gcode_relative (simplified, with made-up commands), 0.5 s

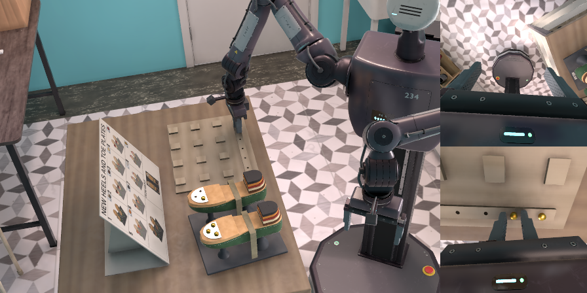R -1 -567 852, 0 0 -100, -75 -66 0, 24. L 511 35 1109, 0 0 -100, 0 -100 0, 110. Base. Camera 1447 171 2241, -64 -36 -67, -43 90 -8

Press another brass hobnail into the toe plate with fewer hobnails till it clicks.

T1 G91 G1 X0.1 Y-0.6 Z-0.1 A0.0 B0.0 C0.0 S0.0
